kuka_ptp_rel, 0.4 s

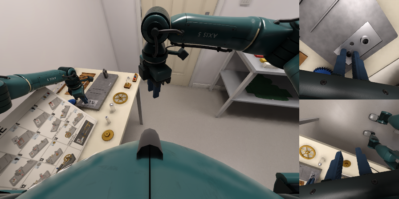R joints 97 19 -88 103 -82 93 -34, 395 -13 293, -1 1 -100, -88 -47 1, 28. L joints 76 40 -108 48 -79 63 -60, 561 403 38, 0 0 -100, -91 -40 0, 14. Torso joints 488. Base. Head 0 50. Camera 106 0 592, 64 0 -77, 0 -100 0

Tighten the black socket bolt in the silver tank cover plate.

L: PTP_REL {A1 -0.13, A2 -0.15, A3 -0.48, A4 -0.52, A5 1.01, A6 -0.51, A7 46.68}
L: GRIP(0.0)
